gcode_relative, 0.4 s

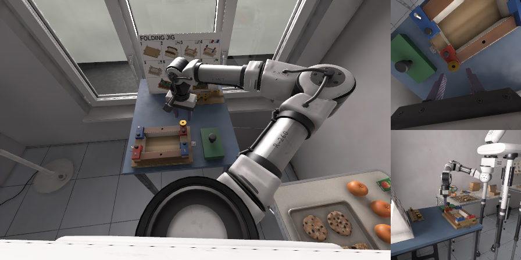R 669 64 115, 2 1 -100, 26 97 1, 47. Base. Head 1 55. Camera 241 2 620, 58 1 -82, 2 -100 0

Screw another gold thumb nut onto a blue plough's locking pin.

G91 G1 X52.2 Y-4.7 Z5.2 A-0.1 B-0.5 C35.9 S47.4
